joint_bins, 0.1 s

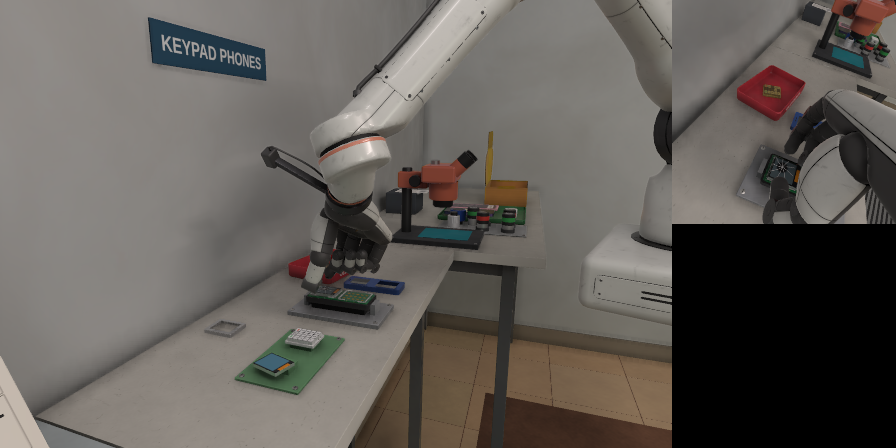R joints -52 38 99 -67 73 141, 542 345 807, 32 10 -94, 29 -96 -1, 20, tips 24 37 155, 24 96 157, 9 62 106, -14 57 94, -30 56 85. Torso joints 473. Base. Camera 54 887 1070, 63 -75 -21, -77 -64 -2

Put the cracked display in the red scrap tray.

128 130 128 128 126 130 38 128 128 128 128 128 128 128 128 128 128 128 128 128 128 128 128 128 128 128
